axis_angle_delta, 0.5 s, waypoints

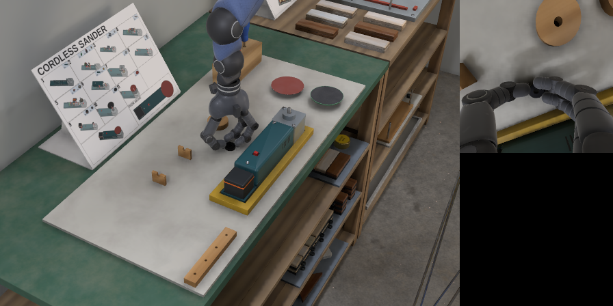R 722 -241 17, 0 0 -100, -76 -65 0, 12, tips 0 -22 159, 15 4 159, -15 21 161. Base. Camera 438 1167 1158, 15 -76 -63, -98 -19 0

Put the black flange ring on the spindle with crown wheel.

position: -1.5 -0.5 6.9; gripper: 0.0; thumb: 0.0 0.4 -0.2; index: 0.0 0.0 0.0; middle: 0.0 -0.6 -0.2
base: 0.0 0.0 0.0
